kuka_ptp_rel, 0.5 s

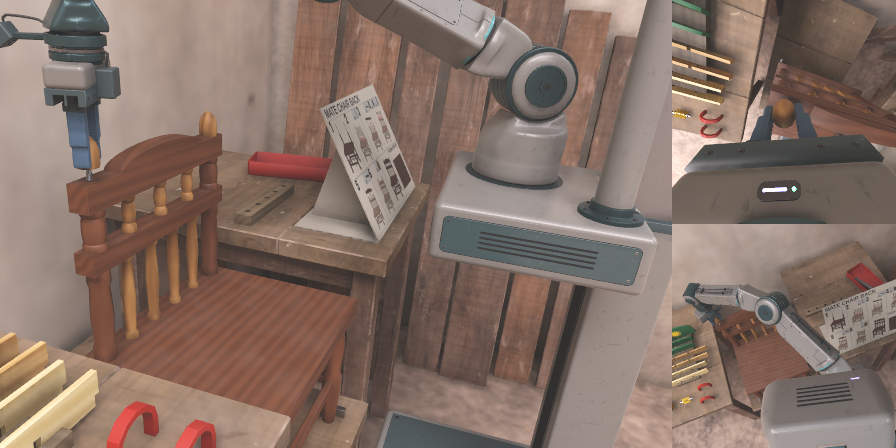R joints -19 62 43 51 -38 78 -149, 612 401 1038, 0 0 -100, 37 -93 0, 30. Torso joints 600. Base. Camera 109 996 1255, 24 -90 -38, -96 -29 8

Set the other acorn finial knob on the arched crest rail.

PTP_REL {A1 0.02, A2 0.98, A3 -0.45, A4 0.64, A5 -0.30, A6 -1.51, A7 0.23}
GRIP(0.2)
